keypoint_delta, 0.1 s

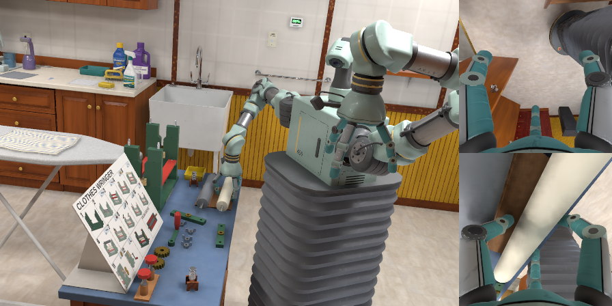R 68 813 1697, 1 100 0, 99 -1 -13, 80, tips 0 -48 147, 42 24 147, -42 24 147. L 283 312 847, 0 100 0, -37 0 93, 142, tips 0 82 147, 71 -41 147, -71 -41 147. Base. Camera 840, 3 35 94, 100 -9 0

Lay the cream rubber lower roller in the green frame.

R500500500505499500496499501t500504500i497498500m503498500 L500500500 B500500500
